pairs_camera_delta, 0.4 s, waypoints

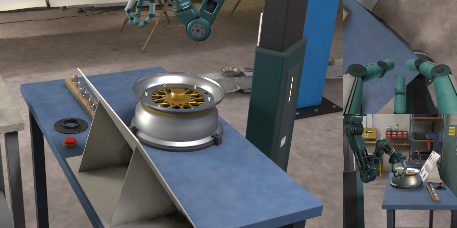R -125 -339 2094, -25 87 42, 79 -7 61, 22, tips 0 -20 152, 17 10 152, -17 10 152. Base. Camera 813, 4 -90 -44

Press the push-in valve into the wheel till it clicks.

position x=+0 y=+0 z=+0 grip=+1 thumb thumb_x=+0 thumb_y=+0 thumb_z=+0 index index_x=+1 index_y=+0 index_z=+0 middle middle_x=+0 middle_y=+0 middle_z=+0 | base forward=+0 left=+0 turn_left=+13.8
